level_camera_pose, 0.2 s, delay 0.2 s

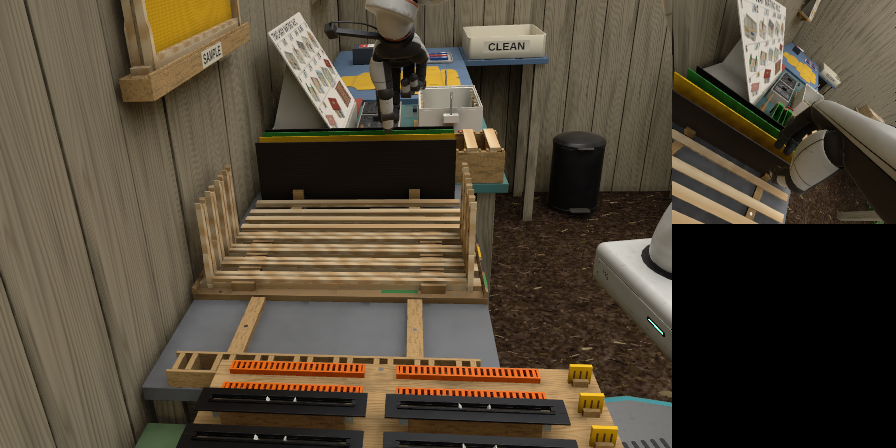R 90 338 1239, 1 100 7, 11 -7 99, 30, tips 21 37 177, 34 89 178, 9 89 178, -14 57 94, -30 55 84. Base. Camera 537, -2 42 91, 100 5 0
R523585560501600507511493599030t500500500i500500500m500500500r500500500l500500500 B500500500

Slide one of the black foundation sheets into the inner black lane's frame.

R515586573501600508511492599020t500507499i500497500m500496500r500500499
